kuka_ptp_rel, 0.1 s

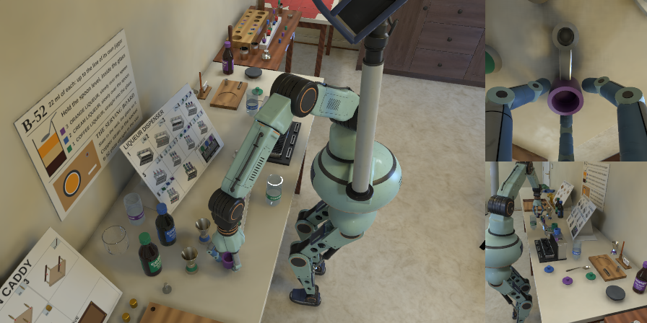R joints -61 48 81 -8 48 -127, 265 521 35, -1 0 -100, -97 -23 1, 48, tips 0 -31 147, 27 16 147, -28 17 146. Torso joints 288. Base. Camera 43 1186 1094, 19 -71 -68, -96 -27 0

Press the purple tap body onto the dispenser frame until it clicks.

GRIP(38.5)
SET_thumb({thumb_x 0.0, thumb_y 1.3, thumb_z 0.0})
SET_index({index_x -1.3, index_y -0.8, index_z 0.0})
SET_middle({middle_x 1.1, middle_y -0.6, middle_z 0.0})
